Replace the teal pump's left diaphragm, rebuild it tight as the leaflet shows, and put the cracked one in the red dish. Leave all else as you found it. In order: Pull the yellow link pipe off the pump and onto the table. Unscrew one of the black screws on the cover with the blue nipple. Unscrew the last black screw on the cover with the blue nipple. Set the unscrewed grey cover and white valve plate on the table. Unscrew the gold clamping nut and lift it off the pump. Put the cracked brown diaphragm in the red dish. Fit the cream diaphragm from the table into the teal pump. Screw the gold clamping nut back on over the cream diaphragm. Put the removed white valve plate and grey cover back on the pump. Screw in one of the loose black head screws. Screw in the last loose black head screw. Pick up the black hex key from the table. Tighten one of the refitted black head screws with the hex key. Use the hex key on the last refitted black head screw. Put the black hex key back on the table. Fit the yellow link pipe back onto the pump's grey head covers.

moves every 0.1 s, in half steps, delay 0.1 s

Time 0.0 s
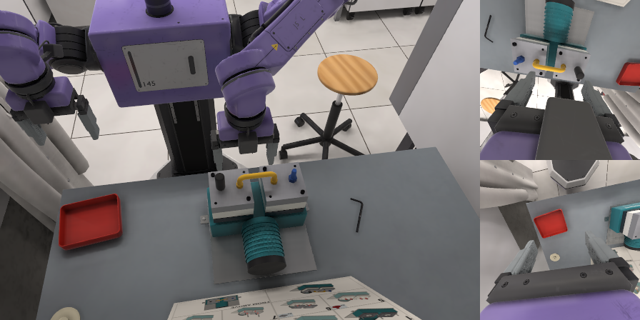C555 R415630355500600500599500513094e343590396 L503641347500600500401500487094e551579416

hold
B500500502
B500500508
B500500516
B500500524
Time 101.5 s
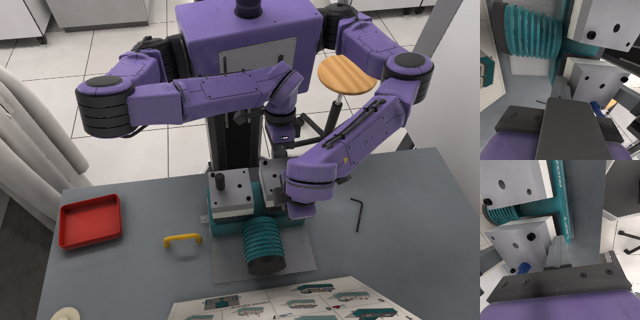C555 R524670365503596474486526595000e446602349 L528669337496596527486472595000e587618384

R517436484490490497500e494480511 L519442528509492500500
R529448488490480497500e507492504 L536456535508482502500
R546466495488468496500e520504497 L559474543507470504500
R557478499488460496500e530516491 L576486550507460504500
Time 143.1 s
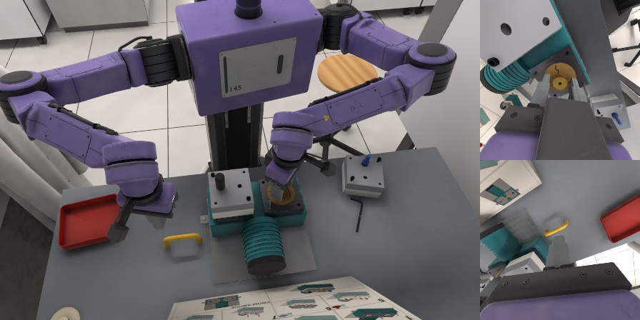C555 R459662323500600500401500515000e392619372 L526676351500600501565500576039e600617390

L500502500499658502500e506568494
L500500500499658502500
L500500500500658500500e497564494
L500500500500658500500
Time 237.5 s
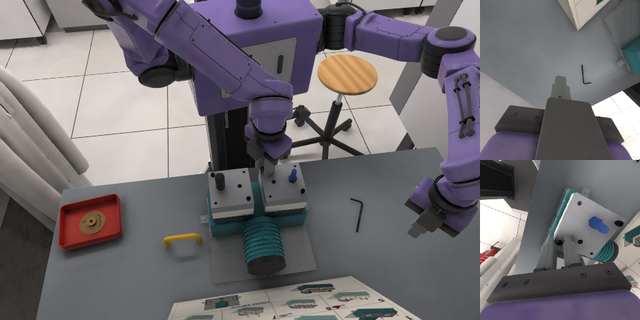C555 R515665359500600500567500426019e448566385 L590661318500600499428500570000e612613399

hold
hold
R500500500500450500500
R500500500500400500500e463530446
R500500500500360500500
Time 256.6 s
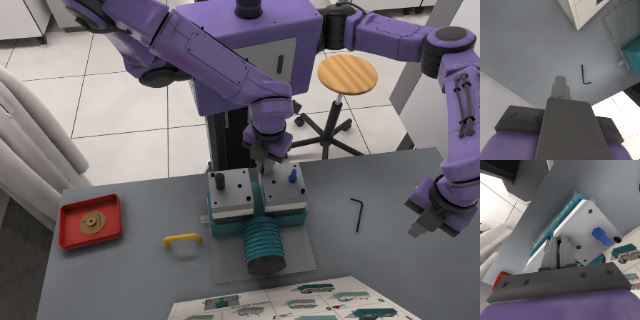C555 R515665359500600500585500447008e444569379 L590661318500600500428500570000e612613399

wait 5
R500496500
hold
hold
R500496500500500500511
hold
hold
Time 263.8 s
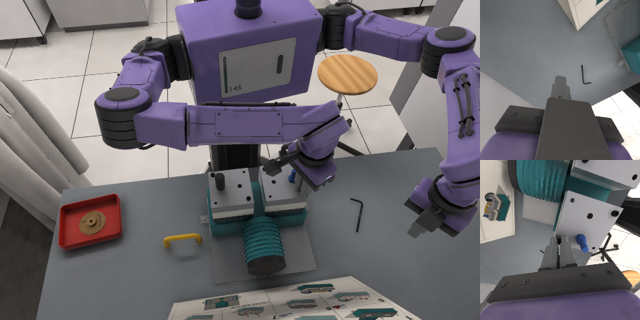C555 R536664343500600500455500589008e452606348 L590661318500600500428500570000e612613399

R502502501502660501500
R502502501502660501500e513442532
R502502501501660498500
R502502501500658500500e516442538
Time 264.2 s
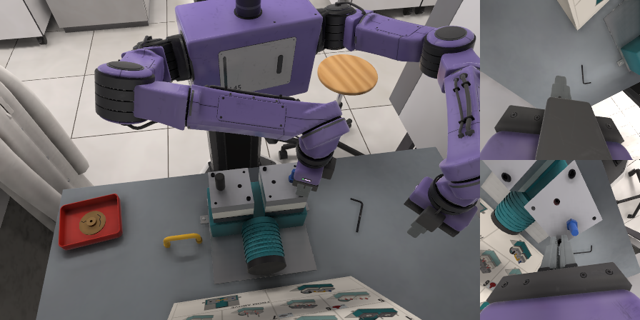C555 R536664343500600500542500591008e454596353 L590661318500600499428500570000e612613399

R502502501500658500500
R502502501500658500500e525444547
R502502501500658500500
R502502501500660500500e530450555
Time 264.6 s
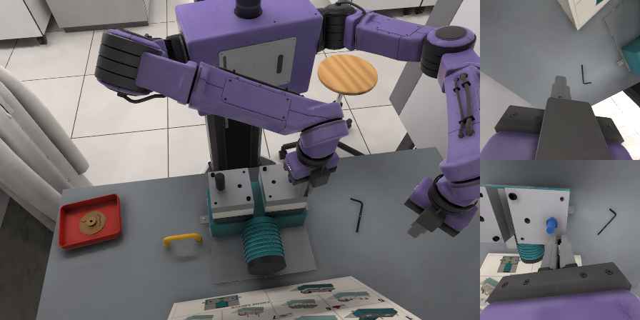C555 R536664343500600500597500524008e457586360 L590661318500600500428500570000e612613399

R500502500501660498500
R500502500500650500500e533456556
R500502500500608500500
R500502500500560500510
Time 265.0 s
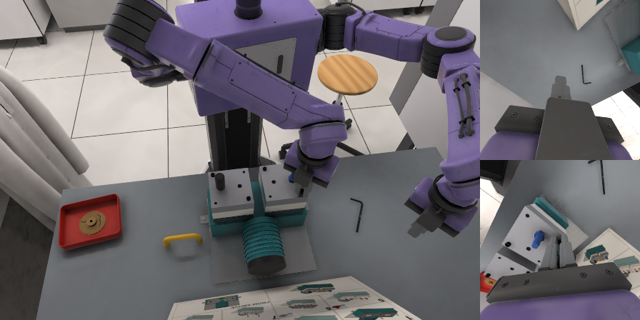C555 R536664343500600500580500440008e462578369 L590661318500600500428500570000e612613399

R500502500500524500500
hold
hold
hold
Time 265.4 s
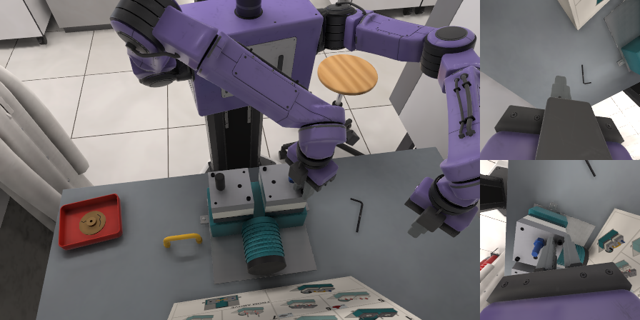C555 R536664343500600500561500421018e464576372 L590661318500600500428500570000e612613399

hold
R500500500500450500500
R500500500500400500500e473528461
R500500500500360500500e464542444
R500500500498346499500
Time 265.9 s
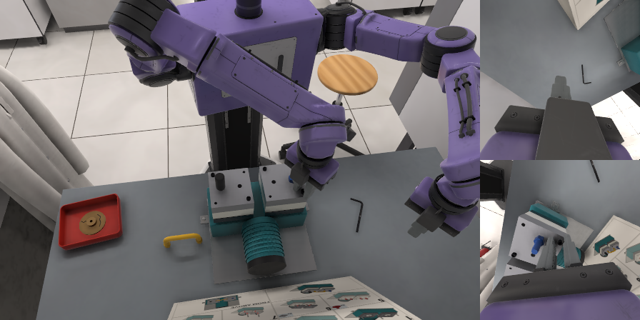C555 R536664343500600500576500436018e463578370 L590661318500600499428500570000e612613399

R500500500498342499500e465554443
R500500500498342499500
R500498500500342500500e474562447
R498500499499342502500
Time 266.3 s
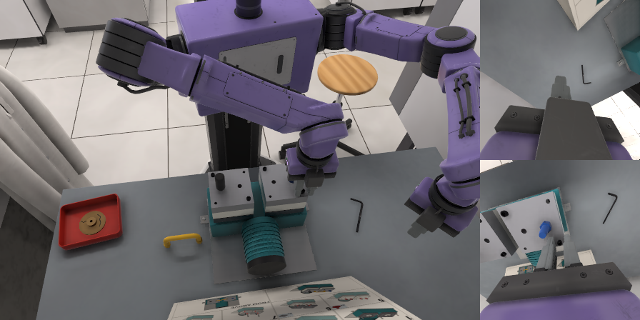C555 R536664344501600500598499518018e457586360 L590661318500600499428500570000e612613399

R498500499499342502500e481564456
R500500500498342499500
R500500500500342500500e486566463
R500500500500340500500
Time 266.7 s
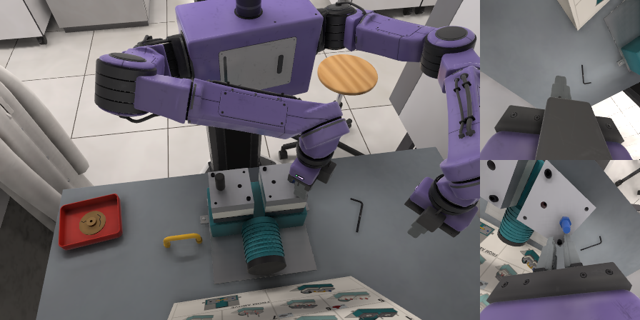C555 R536664344500600500548500588018e454596353 L590661318500600499428500570000e612613399

R501500498499340502500e493566471
R501500498498342499500
R500500500498342499500e497568476
R498500499498342499500
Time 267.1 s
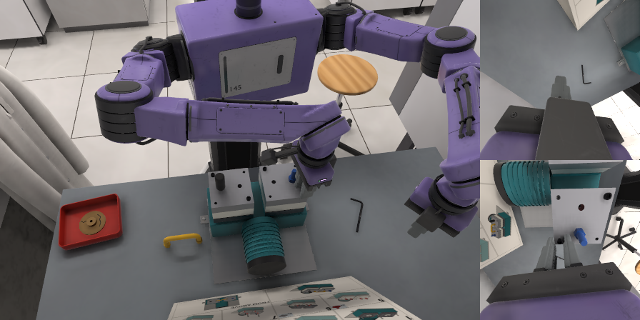C555 R536664343500600500461500592018e452606348 L590662318500600499428500570000e612613399

R500500500499340502500e505566482
R500500500499342502500
R500502500499342502500e507566488
R500502500500342500500
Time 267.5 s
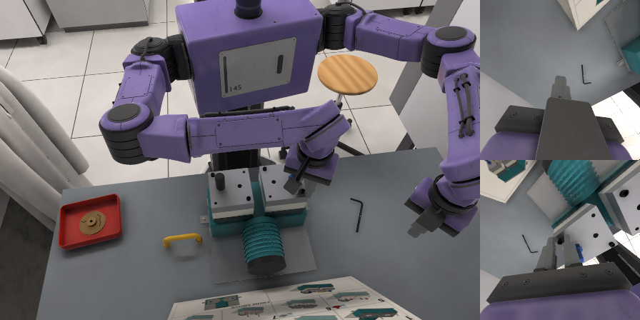C555 R536664343500600500404500527018e453616345 L590661318500600499428500570000e612613399

R500502500500340500500e511570492
R500500500498340499500
R500500500498342499500e515564497
R500500500498350499500
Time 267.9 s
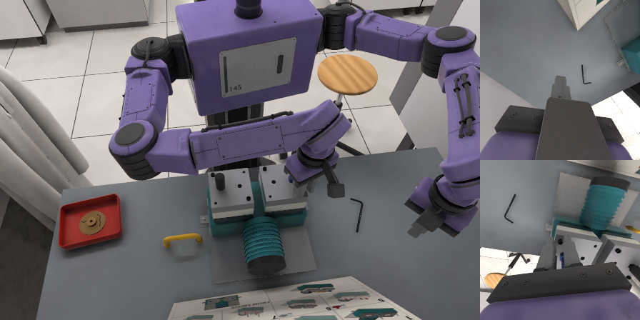C555 R536664343500600500419500442018e454627344 L590661318500600499428500570000e612613399

R500500500500392500500
R500500500500438500482
hold
hold
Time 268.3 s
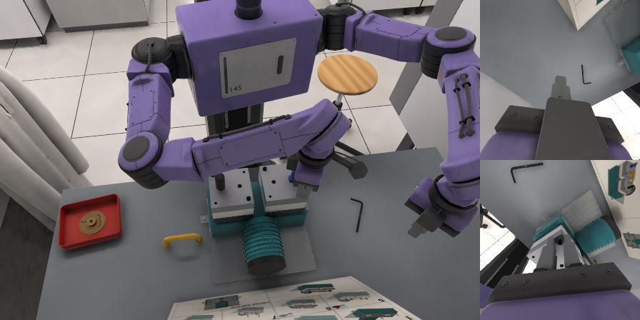C555 R536664343500600500473500404017e456634344 L590661318500600499428500570000e612613399

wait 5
R499502502
hold
hold
R499502502500550500500e494486499
R499502502500600500500e494468499
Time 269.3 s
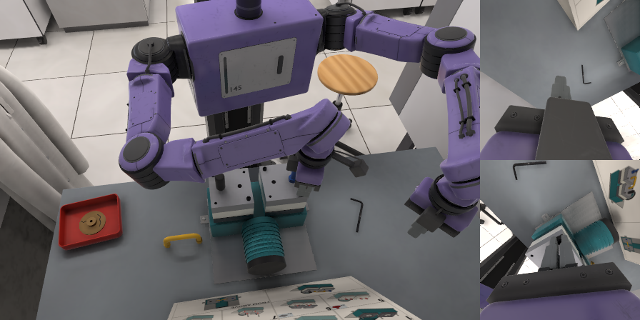C555 R536664343501600500476500403008e456634344 L590662318500600499428500570000e612613399

R499502502502640501500
R499502502502654501500e486440501
R499502502502658501500
R499502502502660501500e487438507
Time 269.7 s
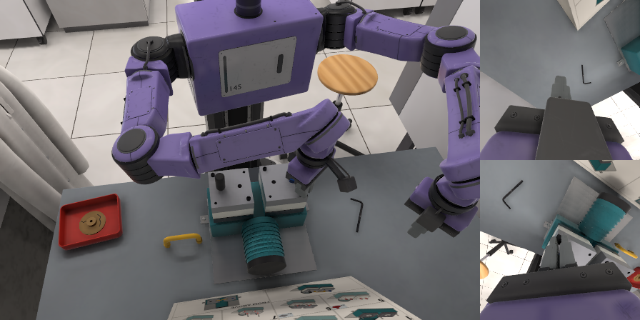C555 R536664343501600499423500436008e454628343 L590661318500600499428500570000e612613399

R499502502503662499500
R499502502501662498500e492438511
R501502503500662500500
R501502503502660501500e499440515
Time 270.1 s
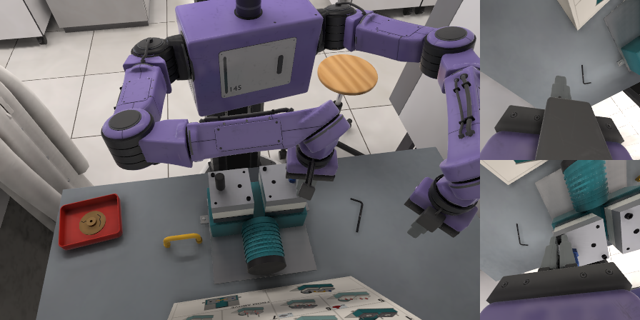C555 R536664343501600500402501520008e452617345 L590661318500600500428500570000e612613399

R501502503502660501500
R501502503503660499500e503442520
R501502503500660500500
R502502501500660500500e506440526
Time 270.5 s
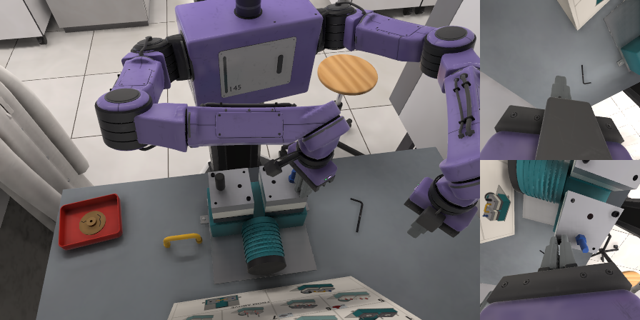C555 R536664343500600500455500589008e452607348 L590661318500600500428500570000e612613399

R502502501500660500500
R502502501500660500500e513442532
R502502501501660498500
R502502501501660498500e518442539
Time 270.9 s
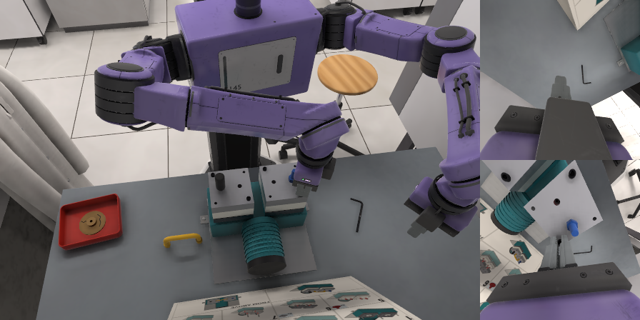C555 R536664343500600500541500591008e454596352 L590661318500600499428500570000e612613399

R502502501500658500500
R502502501500658500500e525444547
R502502501500658500500
R500504500501660498500e531448553
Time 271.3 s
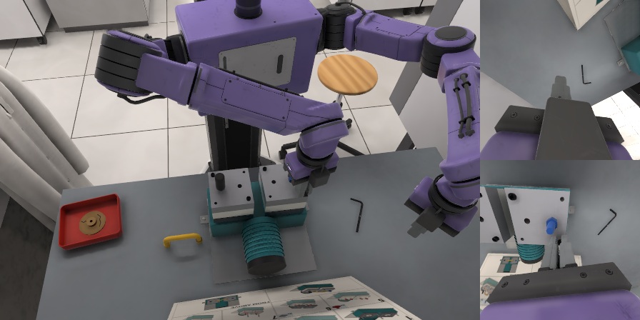C555 R536664343500600500597500525008e457587359 L590661318500600500428500570000e612613399

R500504500501660498500
R500504500500652500500e534456555
R500502500500610500500
R500502500500560500510
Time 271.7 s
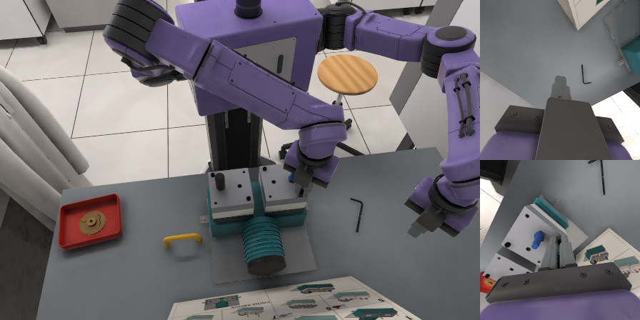C555 R536664343501600500580500440008e462578369 L590661318500600499428500570000e612613399

hold
R500502500500506500500
hold
hold
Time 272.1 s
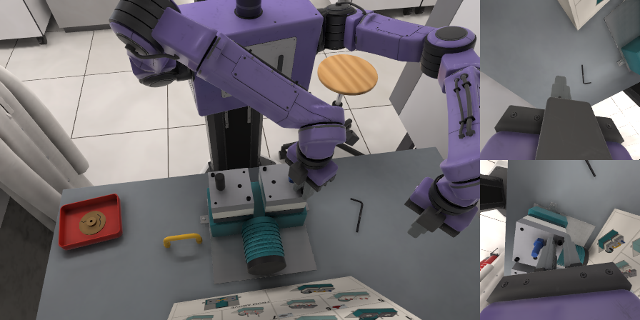C555 R536665343501600500561500421018e464576371 L590662318500600500428500570000e612613399

hold
R500500500500450500500
R500500500500400500500e473528461
R500500500500360500500
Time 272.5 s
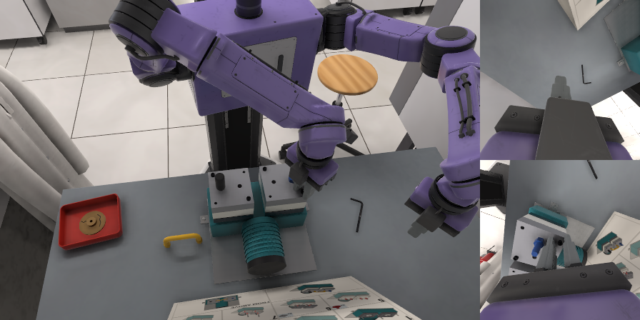C555 R536665344500600500570500429018e464577371 L590661318500600499428500570000e612613399

R498500499500346500500e463552442
R498500499498342499500
R498500499498342499500e468560445
R500500500498342499500
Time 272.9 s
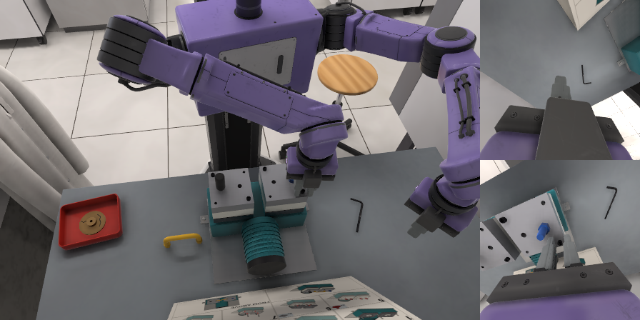C555 R536665343500600500600500506018e458584362 L590662318500600499428500570000e612613399

R500500500500342500500e478564452
R501500498499342502500
R501500498499342502500e485566460
R501500498498342499500
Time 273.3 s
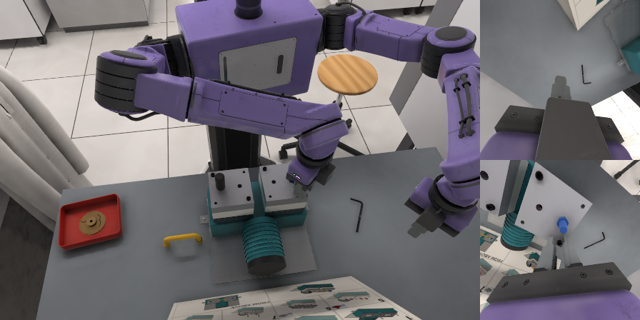C555 R536665343500600500557500582018e454594354 L590661318500600499428500570000e612613399

R500500500498340499500e488566467
R498500499498340499500
R499500502499340502500e495564475
R500500500499342502500
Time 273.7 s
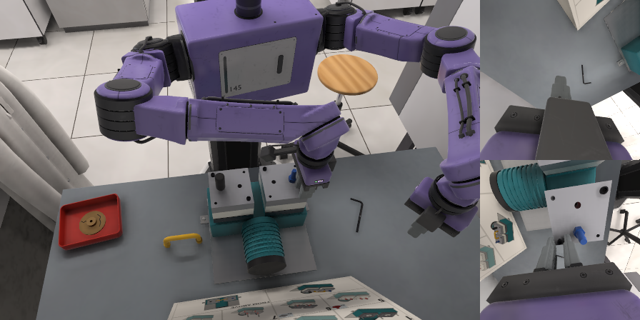C555 R536664343501600500471500596018e452604349 L590661318500600499428500570000e612613399

R500500500499342502500e501566480
R500500500500342500500
R500502500500342500500e506566485
R500500500498342499500
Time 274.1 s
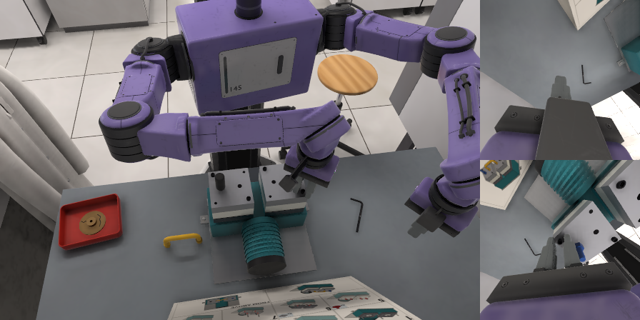C555 R536664343500600500407500538018e452614345 L590662318500600499428500570000e612613399

R500500500498342499500e506570489
R500500500498340499500
R500502500500340500500e516568495
R500502500499340502500
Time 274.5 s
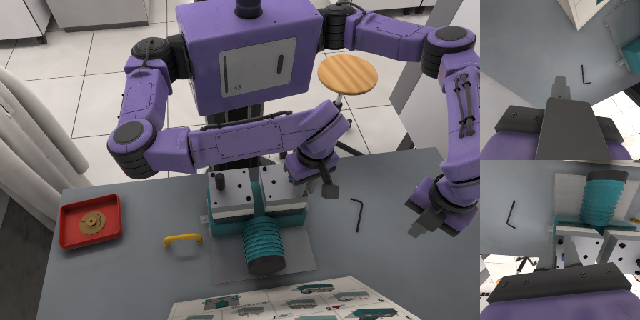C555 R536664343501600500413500451018e453625344 L590661318500600499428500570000e612613399

R500502500499350502500e520564501
R500500500498392499500
R500500500500440500482
hold
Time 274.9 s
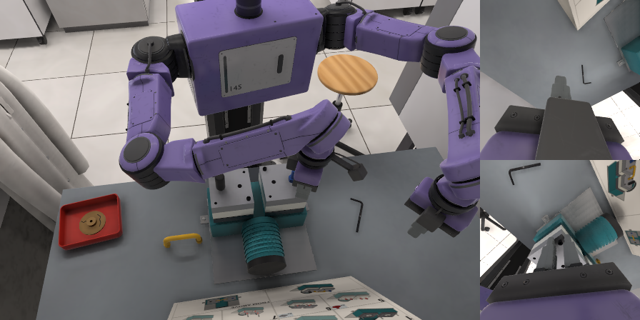C555 R536665343500600500471500404018e456635344 L590662318500600499428500570000e612613399

hold
hold
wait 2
R499500502500550500500
R499500502500600500500
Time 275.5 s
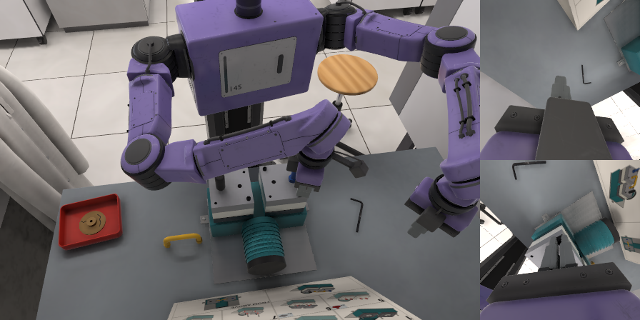C555 R536664343500600500476500403009e456636344 L590661318500600499428500570000e612613399

R499500502500640500500e485446499
R499500502500654500500
R499500502502658501500
R499500502503660499500e490436506
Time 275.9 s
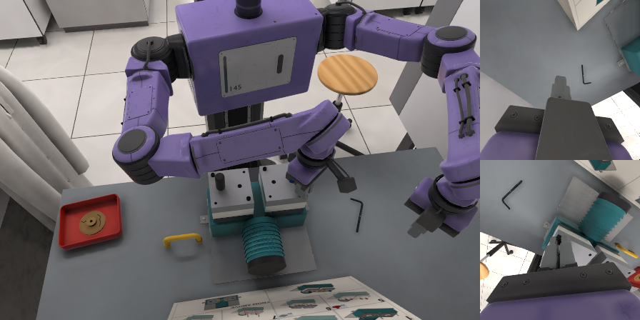C555 R536664343500600499423500436009e454628343 L590662318500600500428500570000e612613399

R499500502501660498500
R501500503500660500500e492440511
R501500503500658500500
R501500503502658501500e500438516
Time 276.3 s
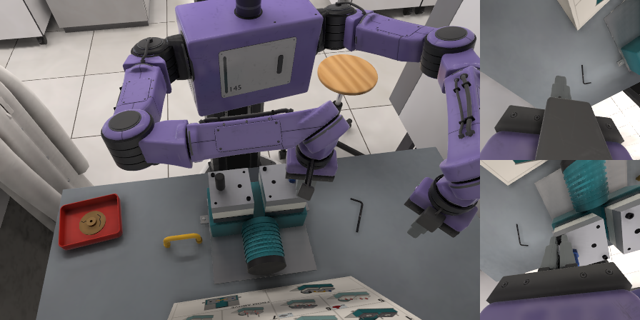C555 R536665343501600500402501520009e452617345 L590662318500600500428500570000e612613399

R501500503503660499500
R501500503503660499500e502438522
R501500503501660498500
R502500501502658501500e508440527
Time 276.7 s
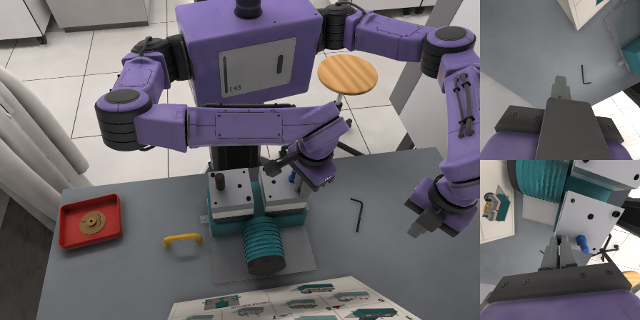C555 R536665343501600500455500589009e452607348 L590661318500600499428500570000e612613399

R502500501502658501500
R502502501502660501500e513442530
R502502501500660500500
R502500501500660500500e516442538
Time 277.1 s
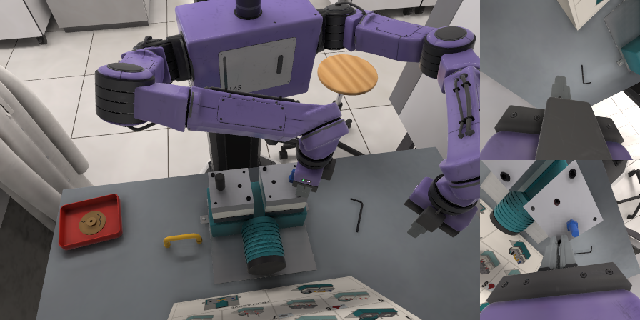C555 R536665343500600500541500591009e454597353 L590661318500600499428500570000e612613399

R502502501500658500500
R502502501500658500500e523444546
R502502501500658500500
R500502500500660500500e531448553
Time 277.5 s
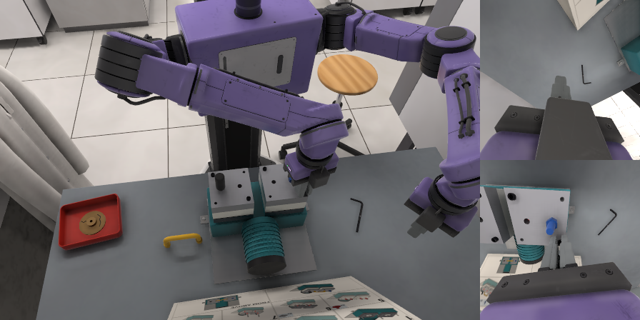C555 R536665343500600500597500524009e457587359 L590661318500600500428500570000e612613399

R500502500500660500500
R500502500500650500500e534458555
R500502500500608500500
R500502500500560500510
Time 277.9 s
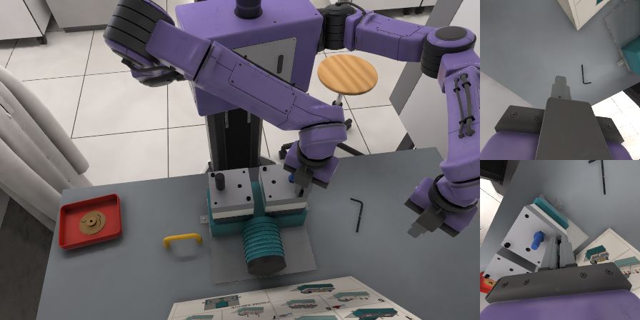C555 R536665343500600500580500440009e462578368 L590661318500600500428500570000e612613399

R500502500500524500500
hold
R500498500
hold
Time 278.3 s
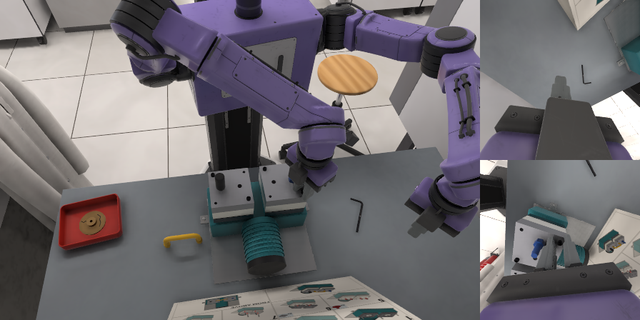C555 R536665343500600500561500421019e464577371 L590661318500600500428500570000e612613399

hold
hold
R500500500500450500500
R500500500500400500500e473528458
R500500500500360500500
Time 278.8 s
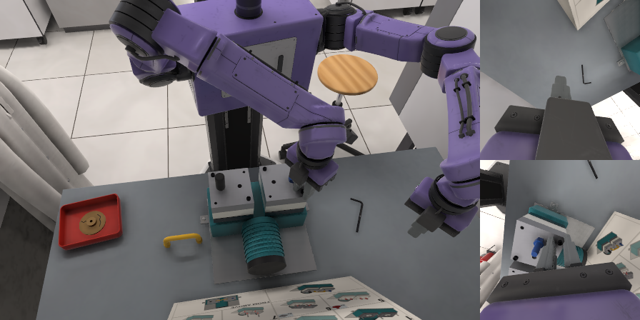C555 R536665343500600500570500429019e464577371 L590661318500600499428500570000e612613399

R498500499500346500500e461552441
R498500499498342499500
R500500500498342499500e467560446
R500500500500342500500
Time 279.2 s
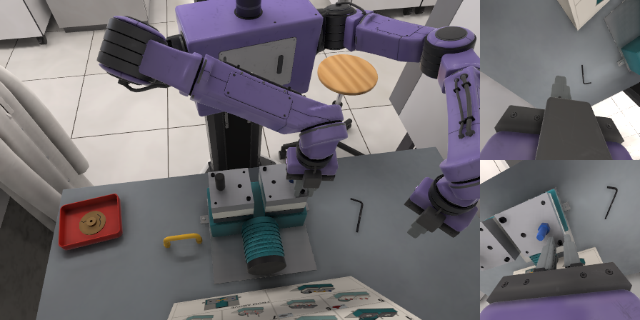C555 R536665343500600500600500507019e458584362 L590662318500600499428500570000e612613399

R500500500500342500500e478562452
R499500497500342500500
R500500500498342499500e485564460
R500500500498342499500
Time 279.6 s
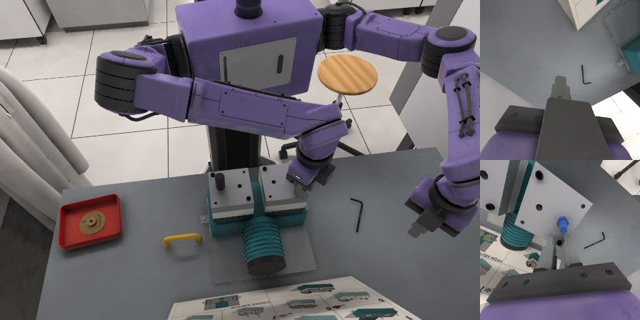C555 R536665343501600500557499582019e454594354 L590661318500600499428500570000e612613399

R500500500497342501500e490566468
R498500499497342501500
R500500500499342502500e495566475
R500500500500340500500
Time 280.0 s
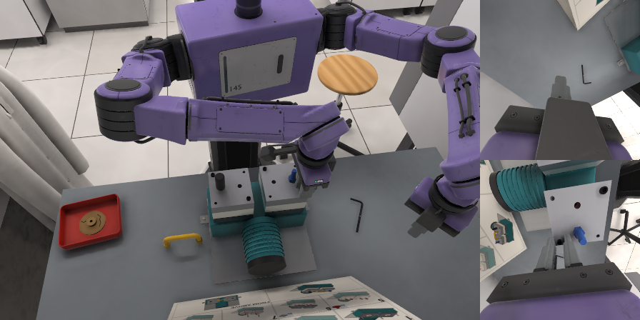C555 R536665343501600500472500596019e452604349 L590661318500600499428500570000e612613399

R500500500500340500500e501566480
R500500500500342500500
R500502500498342499500e506566485
R500502500498342499500
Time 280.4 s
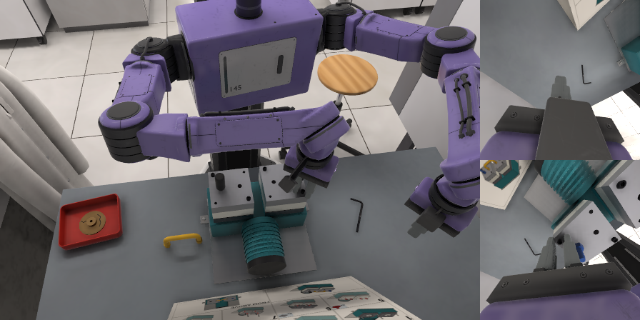C555 R536665343500600500407500538019e452614345 L590661318500600499428500570000e612613399

R500502500498340499500e510570490
R500500500497340501500
R500500500497342501500e516570495
R500500500499342502500
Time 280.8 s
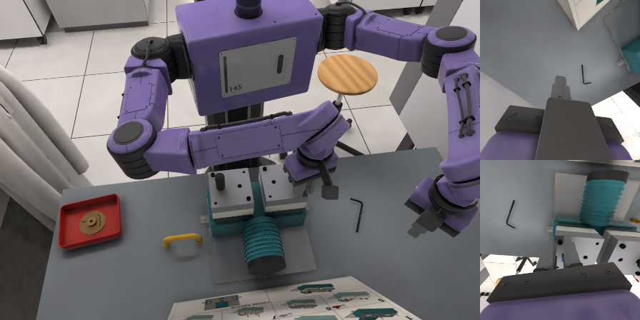C555 R536665343500600500413500451019e453625344 L590661318500600499428500570000e612613399

R500500500500350500500
R498500499500390500500
R500500500500438500481
hold
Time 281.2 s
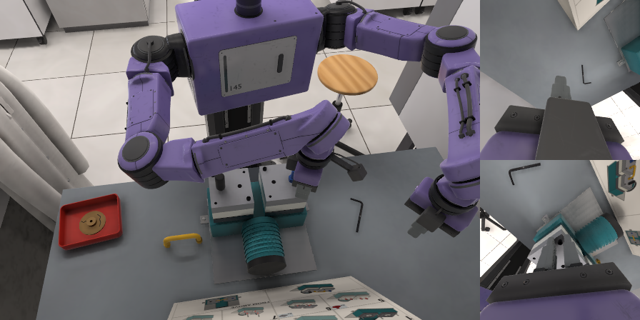C555 R536665343500600500471500404019e456634344 L590661318500600499428500570000e612613399

hold
hold
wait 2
R500500500500550500500e494490499
R500500500500600500500
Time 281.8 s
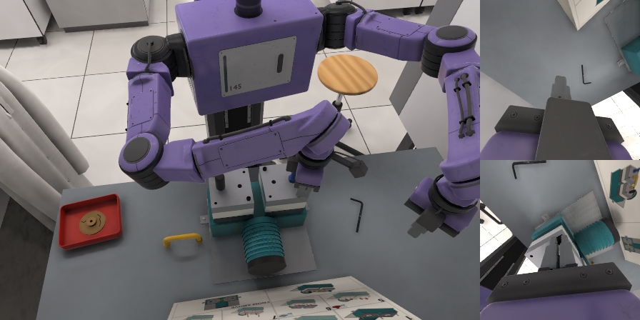C555 R536665343500600500476500403008e456635344 L590661318500600499428500570000e612613399

R500500500500640500500e487450500
R500500500500654500500
R500500500500658500500e485440503
R500500500500658500500
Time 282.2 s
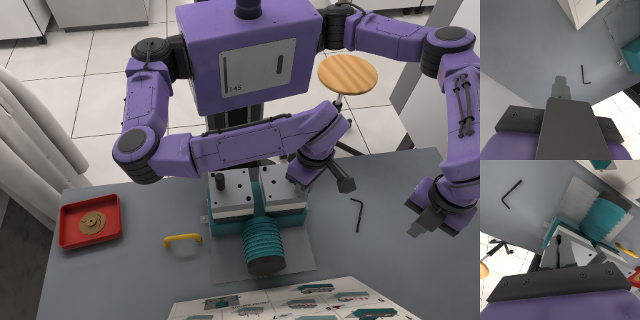C555 R536665343500600500423500436008e454628344 L590662318500600499428500570000e612614399

R500500500500658500500e494438508
R500500500500660500500
R500500500500660500500e495438513
R500500500501660498500
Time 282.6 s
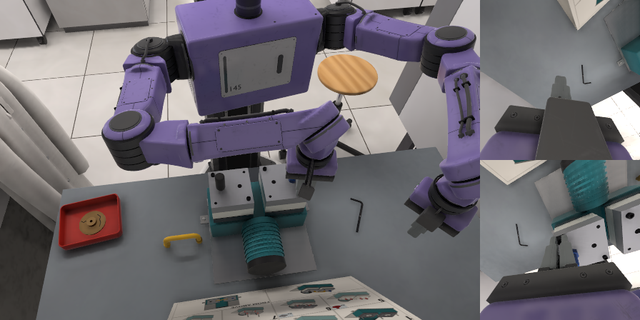C555 R536665343500600500402500520008e452618345 L590661318500600499428500570000e612613399

R500500500501658498500e500440518
R500500500503658499500
R500500500502658501500e506440523
R500500500502660501500
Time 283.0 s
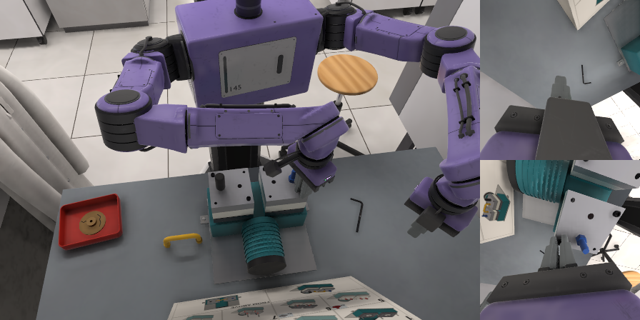C555 R536665343501600500455501589008e452607347 L590661318500600499428500570000e612613399

R500500500502660501500e512440529
R500500500500660500500
R500500500500658500500e515440535
R502500501500658500500
